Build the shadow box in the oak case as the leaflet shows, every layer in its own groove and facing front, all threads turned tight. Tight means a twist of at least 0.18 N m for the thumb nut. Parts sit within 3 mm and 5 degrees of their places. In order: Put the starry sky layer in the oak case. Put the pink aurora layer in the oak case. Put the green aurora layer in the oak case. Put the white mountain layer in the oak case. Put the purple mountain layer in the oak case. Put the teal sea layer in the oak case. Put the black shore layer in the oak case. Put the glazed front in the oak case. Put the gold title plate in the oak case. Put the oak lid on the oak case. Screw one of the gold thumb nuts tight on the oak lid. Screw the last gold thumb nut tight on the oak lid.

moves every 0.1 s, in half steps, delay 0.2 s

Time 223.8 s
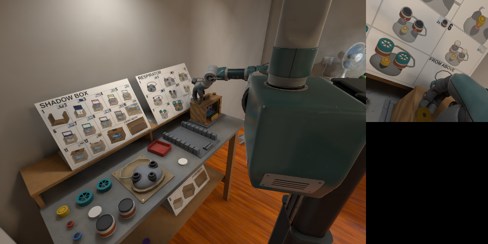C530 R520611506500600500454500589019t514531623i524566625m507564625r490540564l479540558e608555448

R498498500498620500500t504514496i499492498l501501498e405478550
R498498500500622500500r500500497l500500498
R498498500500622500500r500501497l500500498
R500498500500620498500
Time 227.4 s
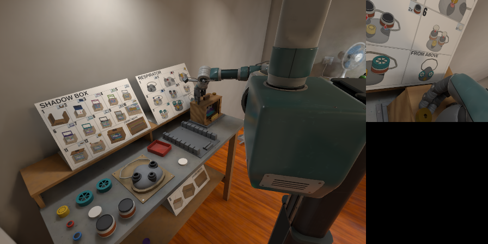C530 R519611506499600499498501600019t514531624i524564625m507564625r491540560l479540555e602555452

R501498498498620499500t503514496r499501498l500500498
R501498498498620499500t503515496l500501498
R501498498500620498500r500501499
R503498497500620498500e402482511
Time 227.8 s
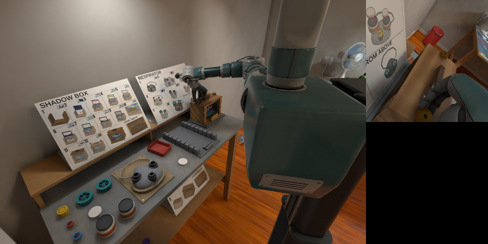C530 R520611506499600500573501569018t514531624i524563624m506564625r490541558l479541552e582550460

R503498497498620500500r500501499
R505498497498620500500t501509497i499496499m500495498
R505498497498618500500t500502500i500499500m500499500
R503498497498590500500t500499500i500501500m500501500r500499501
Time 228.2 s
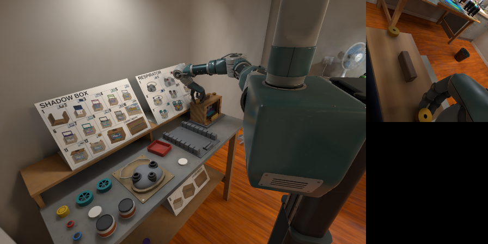C530 R520610507499600500600501491018t515531624i524563624m506563625r490542557l478542551e564547463

R503498495500508500500i500502500m500502500
R501498496502428500500
R501498496502388500500
R501498496502380500500i500499500
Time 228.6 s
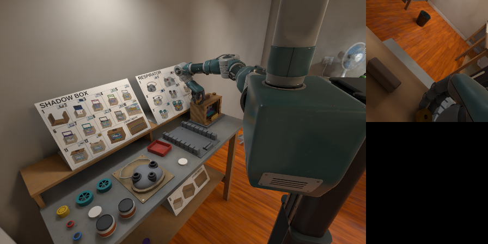C530 R520610507500600500591500458022t514528624i524565625m506565625r490541557l478542551e556547463

R501498496502380500500
R501498496502382500500
R501498496502384500500
R501498498502384500500
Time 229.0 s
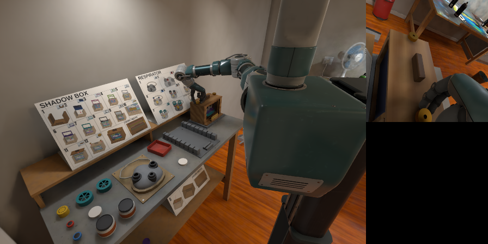C530 R520610507500600500592500539022t515528624i524565625m506566625r490541557l478542551e569548463

R501498498502382500500i500499500
R501498498502382500500
R503500495502382500500t499502499e599558451
R503500497500384500500t500499500i500502500m501497500r500499509l500497508
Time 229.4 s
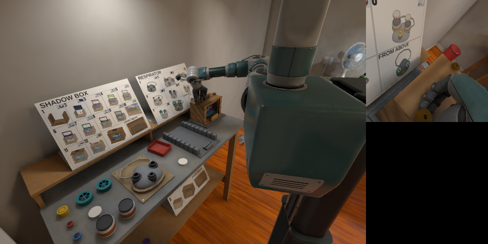C530 R519611506500600500534500594022t515528624i524564625m506566625r490541557l478542551e588549459

R499500496500382502500t501505499i499499500m501499500r500499508
R501498498502398501500t501511498i499495499m500496499r500500504l500499504e552484469
R500498498501470504500t502517495i499492498m500493497r500500497l501501498e513488493
R498498499499546502500t501514496i499492498r500500497e484508510
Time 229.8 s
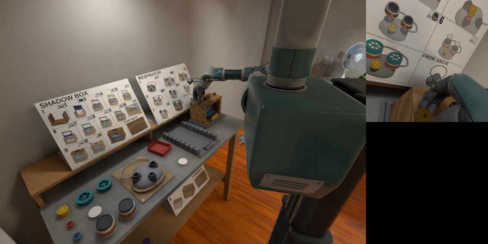C530 R520611506501600500456500590021t515529624i524566625m506565625r490540565l478539558e605556450

R498498499499596502500t500511497r500500497l501501498
R498498500499614502500t501509498m500494498r500500497l500501498
R498500500498620500500t502512497l500500498e412484546
R500500500498620500500t502514496m499493497r500501497l500500498
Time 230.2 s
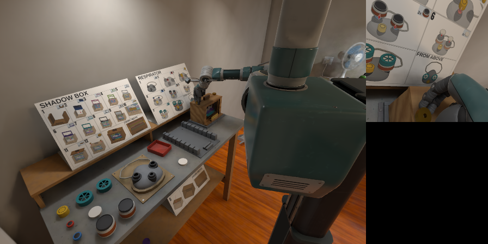C530 R520611506500600500486500599018t514531624i524564625m507564625r490540561l479540555e604555451

R500498500500620500500t502515495i499493498l500501498
R500500498500620498500l500501498
R502498500498622499500t503514496i499494498m500494498r499501498
R502498500498622499500
